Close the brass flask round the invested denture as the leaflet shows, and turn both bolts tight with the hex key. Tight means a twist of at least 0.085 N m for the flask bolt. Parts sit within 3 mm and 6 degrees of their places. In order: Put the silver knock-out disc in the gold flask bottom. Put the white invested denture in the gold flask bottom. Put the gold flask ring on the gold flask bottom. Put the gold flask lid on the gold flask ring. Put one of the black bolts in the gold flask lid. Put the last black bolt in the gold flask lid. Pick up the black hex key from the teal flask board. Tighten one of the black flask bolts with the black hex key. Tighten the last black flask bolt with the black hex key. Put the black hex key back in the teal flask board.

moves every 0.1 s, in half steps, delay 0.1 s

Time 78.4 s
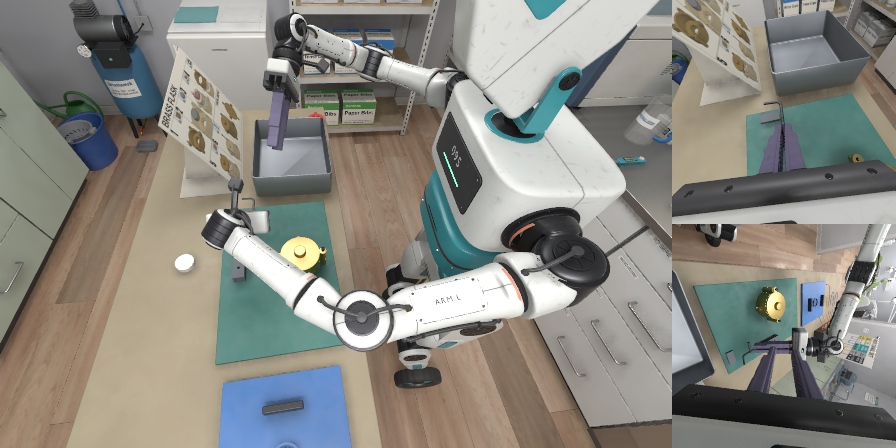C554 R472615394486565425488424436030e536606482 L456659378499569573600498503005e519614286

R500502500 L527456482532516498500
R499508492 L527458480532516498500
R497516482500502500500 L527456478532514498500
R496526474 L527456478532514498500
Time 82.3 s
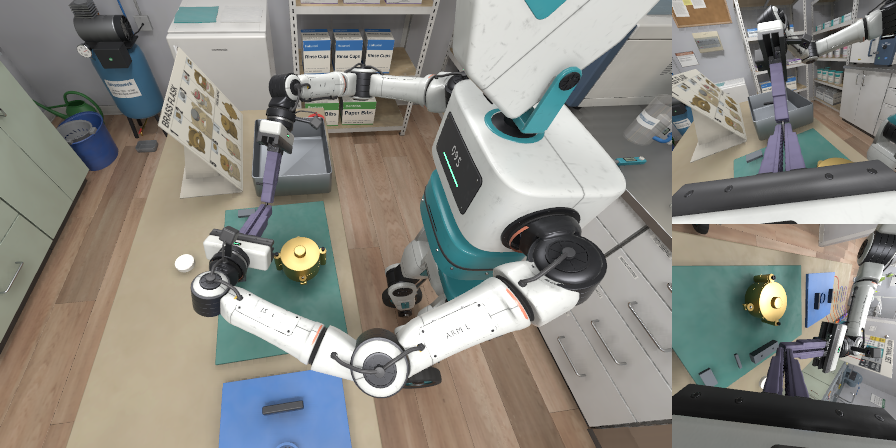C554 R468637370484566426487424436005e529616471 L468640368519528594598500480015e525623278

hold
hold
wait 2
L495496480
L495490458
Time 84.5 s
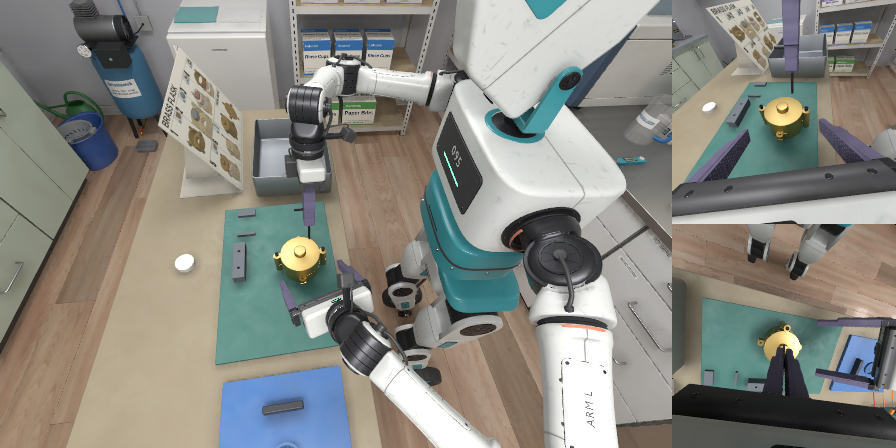C554 R496639356500599484524485404005e511593435 L496657332467557575591500540128e574610230

R531512484522486501500e497462446 L500516500
R521522489514490501500e500478468
R510524497e499494484 L500500500
R502520500
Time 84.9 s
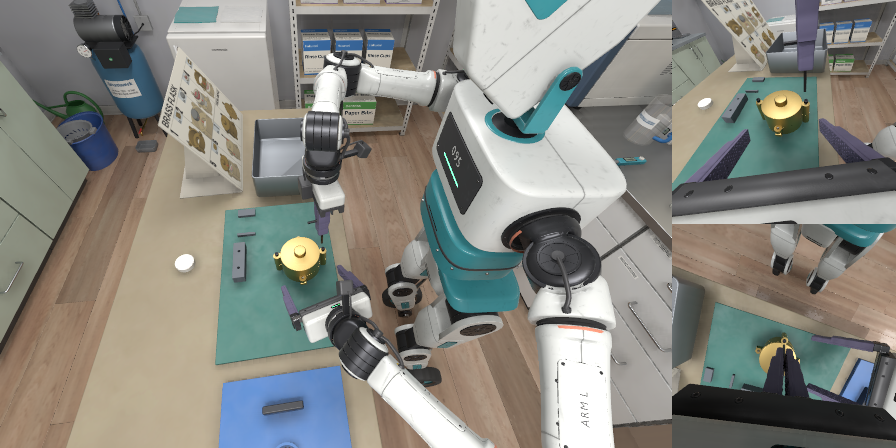C554 R502642353500600500533500406005e511587427 L496660331467557575592500540128e573610230

R500512500
R500504500500500500500
L500500500
hold
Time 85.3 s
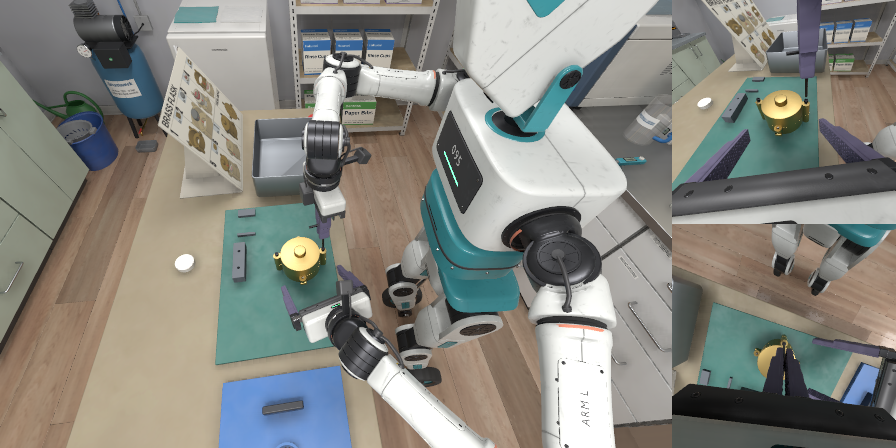C554 R502645353500600500533500406005e510588427 L496660331467557575592500540128e573610230

hold
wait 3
R500506498
R500512498502494500500
R500510500502462500500
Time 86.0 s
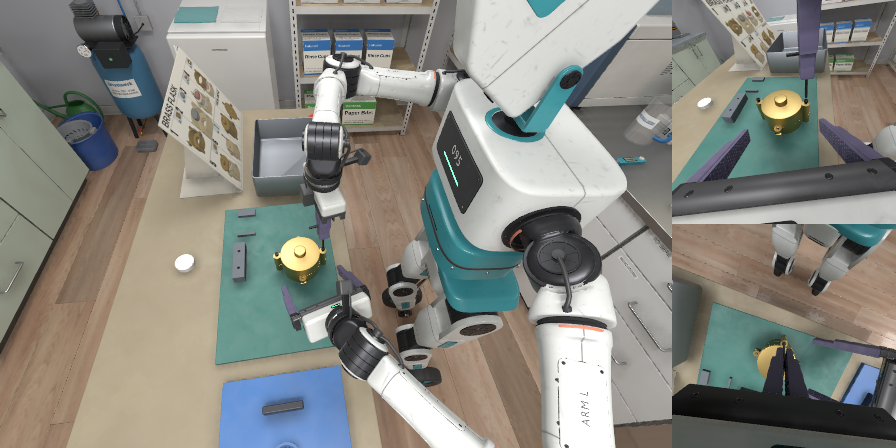C554 R502646353500600500535500406005e510589427 L496660331467557575592500540128e573610230

R500506500500434502500
R500506500500452502500
R500506500500484500500
R500506500
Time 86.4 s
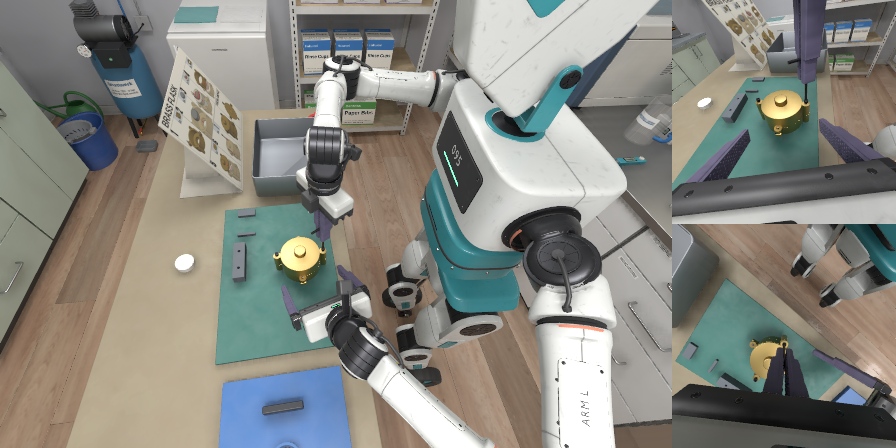C554 R502647353499600500563500422005e510590427 L496660331467557575592500540128e573610230

R500506500
hold
hold
hold
R498500500500546500500
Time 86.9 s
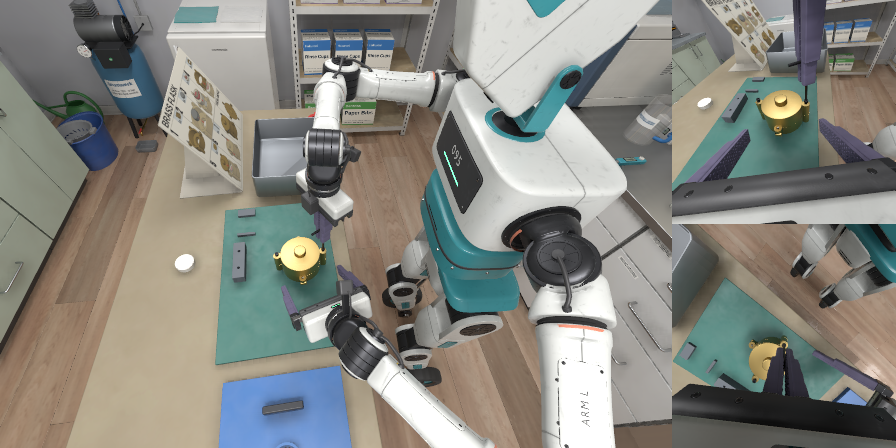C554 R502648353500600500563500422005e510590427 L496660331467557575592500540128e573610230

R498500500500592500500
R500500500500606500500
R500500500500606502500
R500500500500606502500
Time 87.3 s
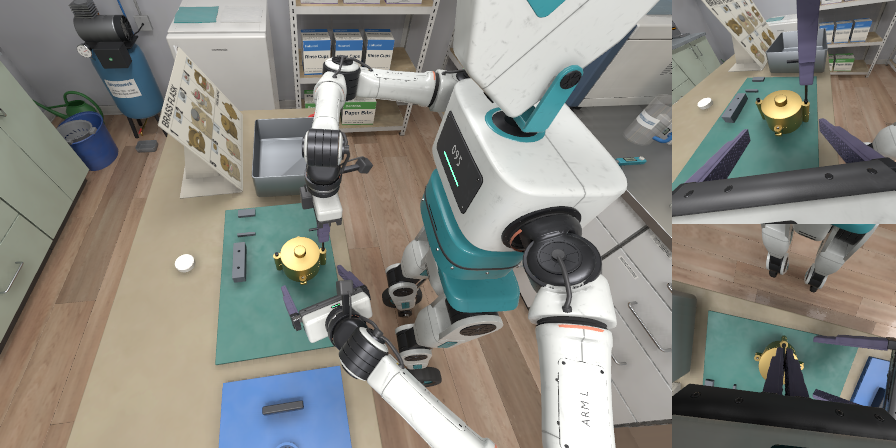C554 R502648353500600501492501400005e510589427 L496660331467557575592500540128e573610230

R500500500498606500500
R500500500498606500500
R500500500500606500500
R500500500500606500500
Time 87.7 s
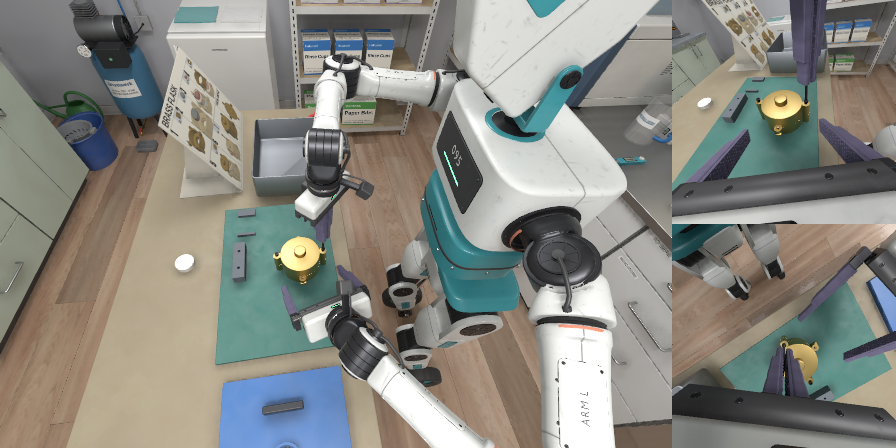C554 R502648353500600500422500438005e510588427 L496660331467557575592500540128e573610230

R500500500500606500500
R500500500498606500500
R500500500498608500500e502486502
R500500498500608500500
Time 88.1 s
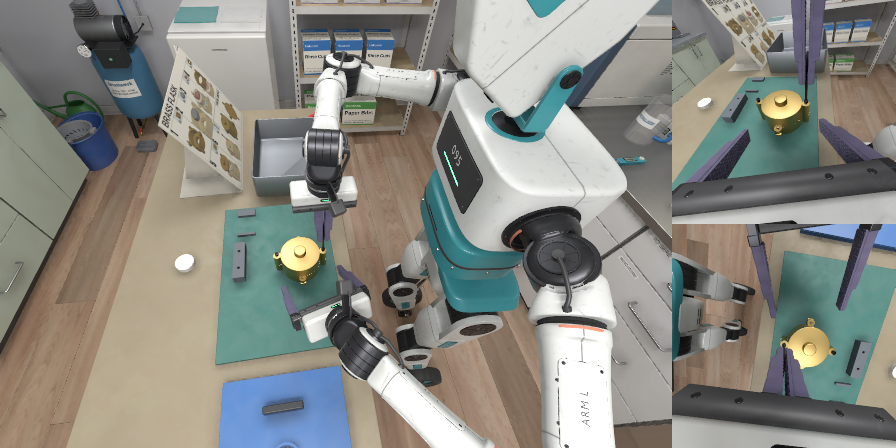C554 R502648353500600500400500505005e511587428 L496660331467557575592500540128e573611230

R500500498500606500500
R500500498500606500500
R500500498498606500500
R500500498498606502500
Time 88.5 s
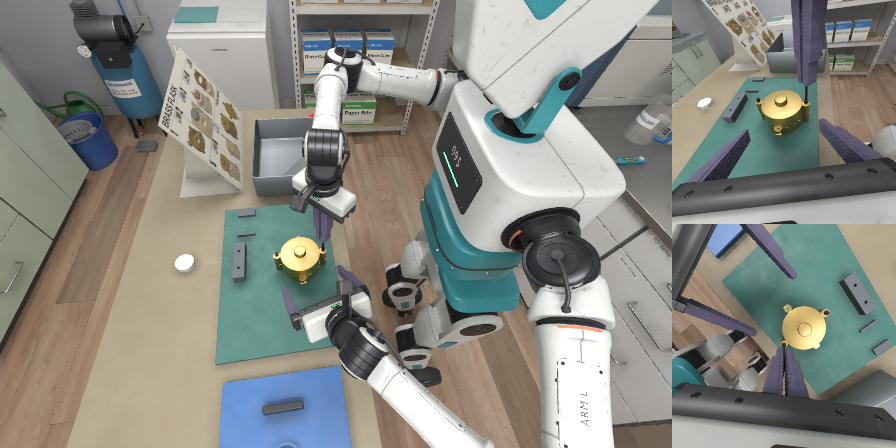C554 R502648353501600500436500577005e511585427 L496660331467557575592500540128e573611230

R500500498500606500500
R500500498500608500500
R500500498500608500500
R500500498498606500500
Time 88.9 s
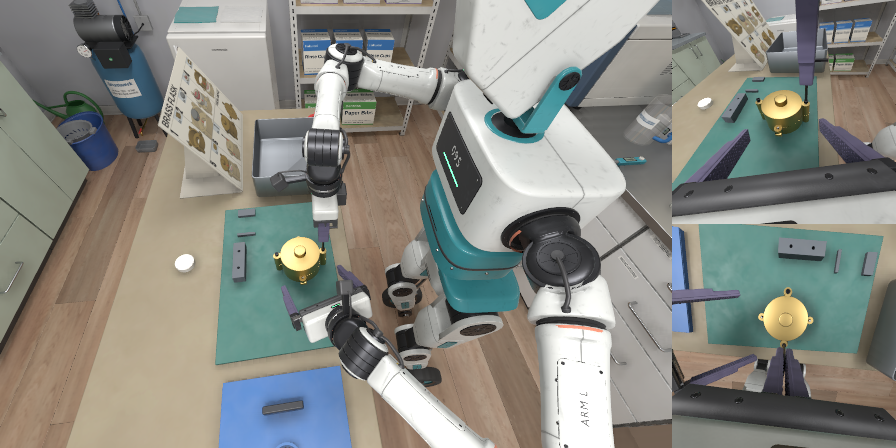C554 R502648353500600500513500599005e511582427 L496660331467557575592500540128e573611230

R498500498498606500500
R498500498500606500500
R500500498500600500500
R500494500498562502500
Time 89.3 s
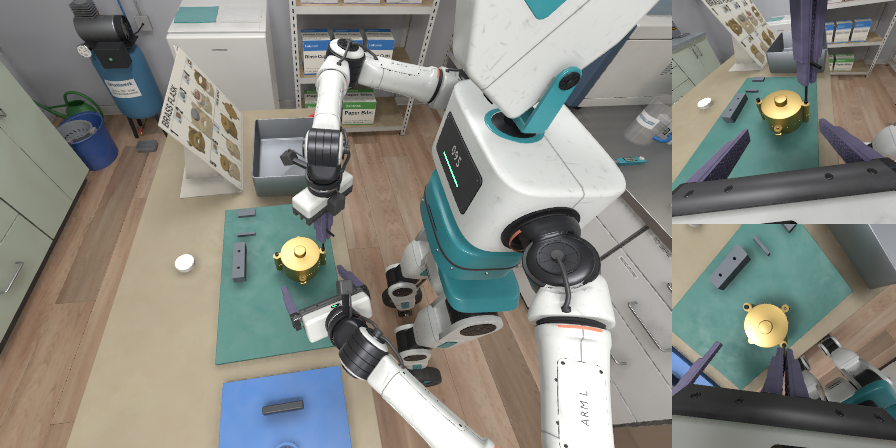C554 R502648353500600500581500558005e512580427 L496660331467557575592500540128e573611230

R500486500498512500500
R500486498500456500500
R500496500502414500500
R500502502500398500500
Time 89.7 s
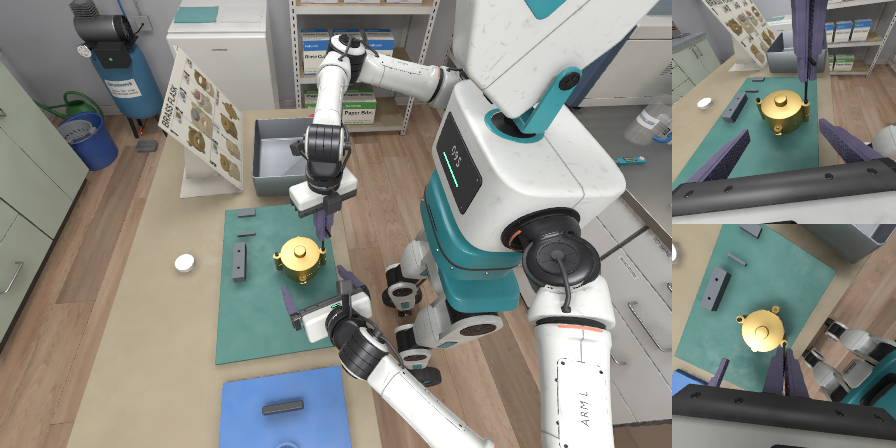C554 R502646353500600500577500564005e512580427 L496660331467557575592500540128e573611230

R500500502500396500500
R500500500500396500500
R500500500500396500500
R500500500500396502500
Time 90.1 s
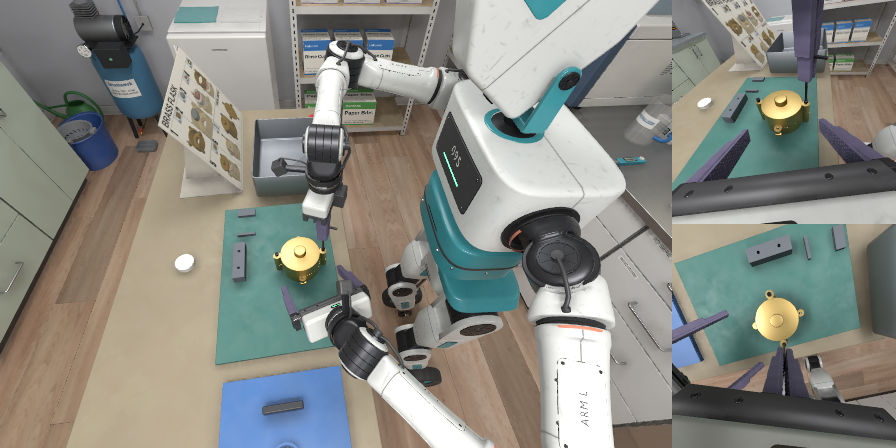C554 R502646353501600500507500600005e511583427 L496660331467557575592500540128e573611230

R500502500500394502500
R500502500500394500500
R500500500500394500500
R500500502500394500500
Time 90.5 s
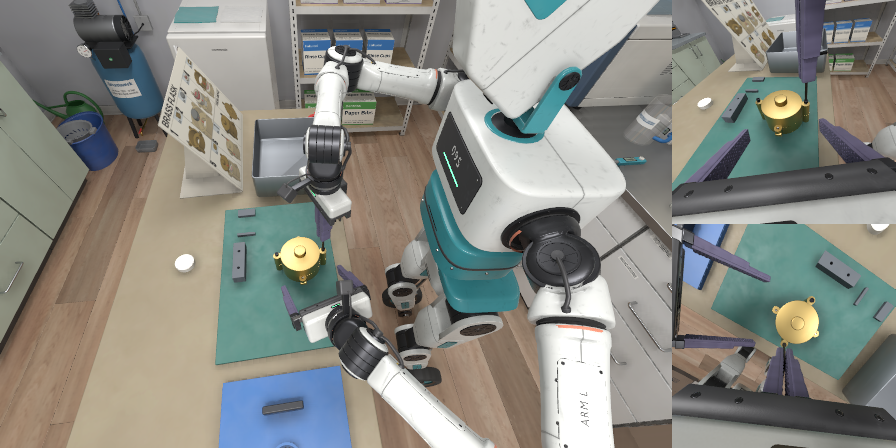C554 R502646353500600500432500574005e511585427 L496660331467557575592500540128e573611230

R500500502500396500500
R500500500500396500500
R500500500500394500500
R500500500502394500500
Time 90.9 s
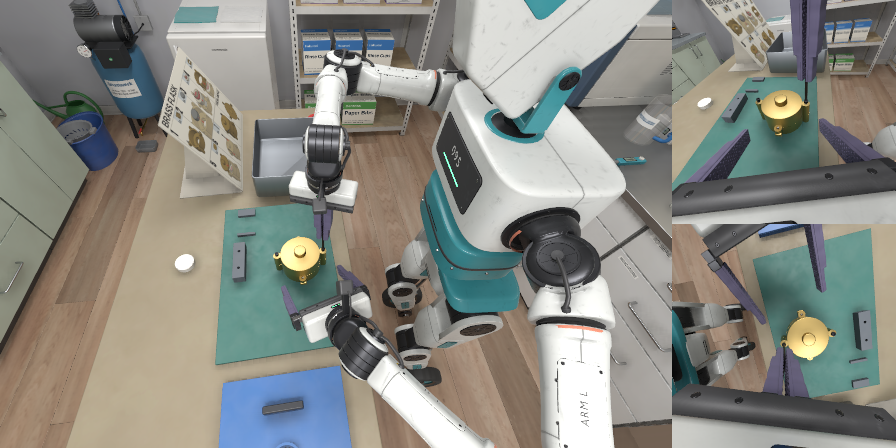C554 R502646353500600500400500502005e511587427 L496660331467557575592500540128e573611230

R498500500502394500500
R498500498500394500500
R500500500500394500500
R500502500500394500500
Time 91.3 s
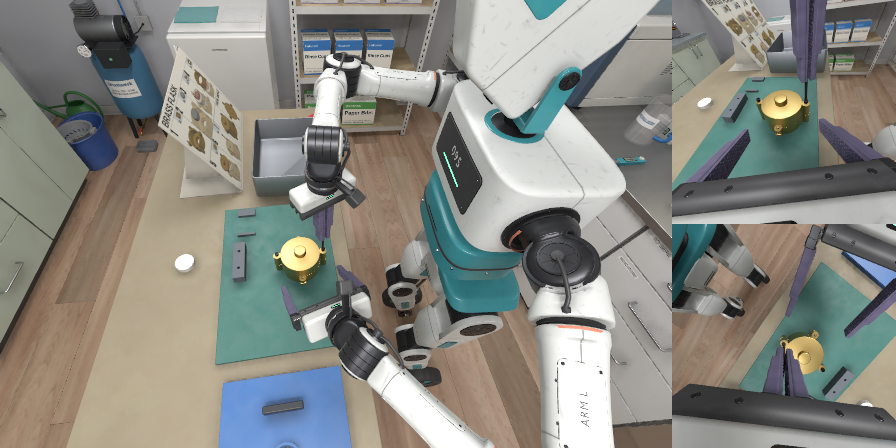C554 R502646353500600500438500421005e510589427 L496660331467557575592500540128e573611230

R500502500500396500500
R500500500500396500500
R500500500500394500500
R500500500500394500500
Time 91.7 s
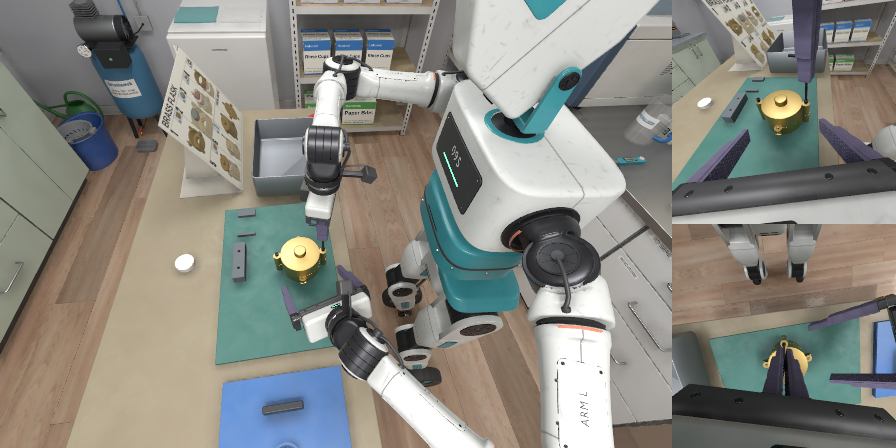C554 R502647353500600500504500400005e510590427 L496660331467557575592500540128e573611230

R500500498500394500500
R500500498500394500500
R500502500500402502500
R500504500500440502500
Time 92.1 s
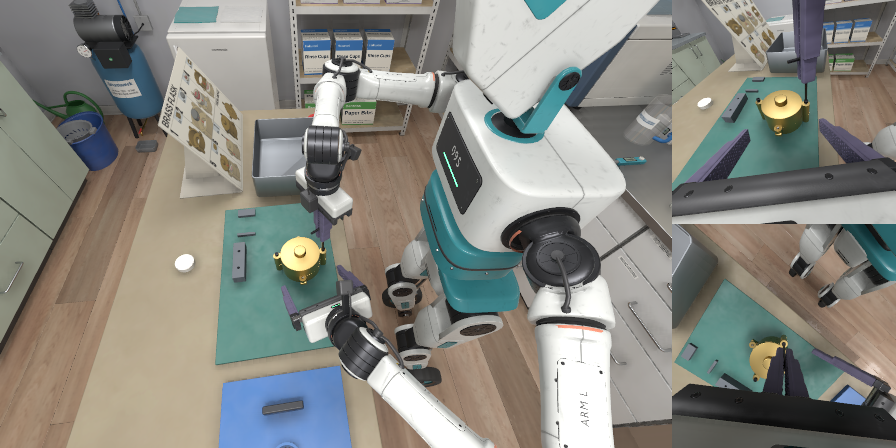C554 R502647353500600500576500434005e510591427 L496660331467557575592500540128e573611230

R500504500502480500500
R500506500
R500506500500500500500
R500506500
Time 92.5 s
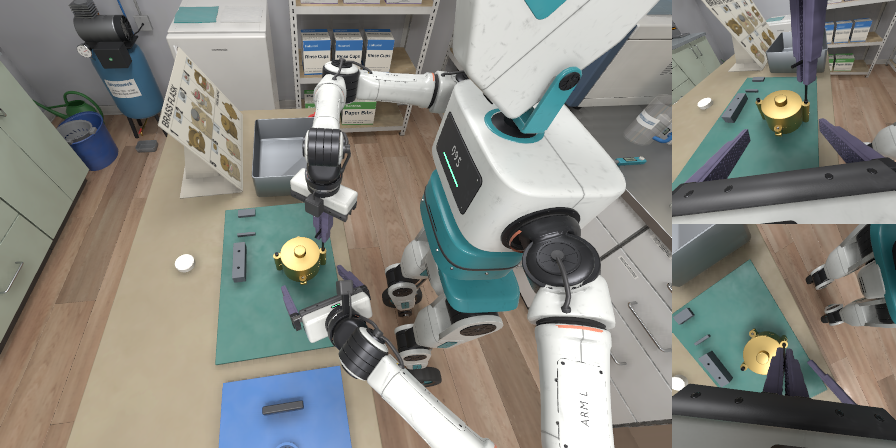C554 R502648353500600501586500449005e510592426 L496660331467557575592500540128e573611230

hold
hold
R500500500500546500500
R500500500500590500500
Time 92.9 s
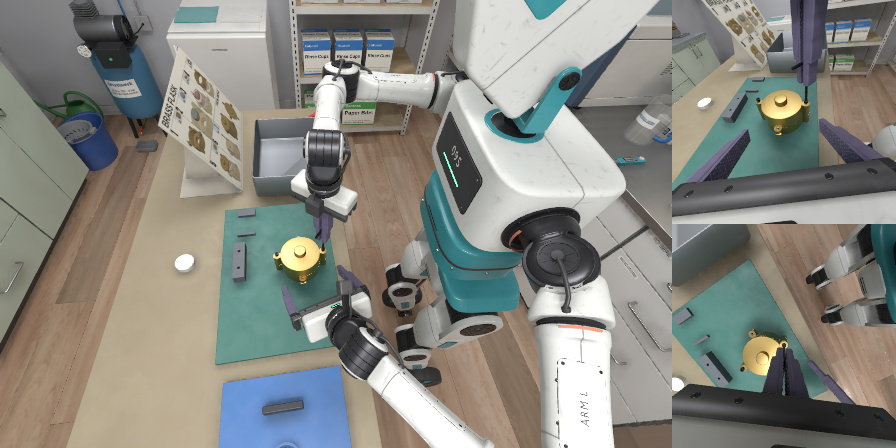C554 R502648353500600500583500444005e510592426 L496660331467557575592500540128e573611230

R498500500500604500500
R500500500500606500500
R500500500500606500500
R500500500498604502500
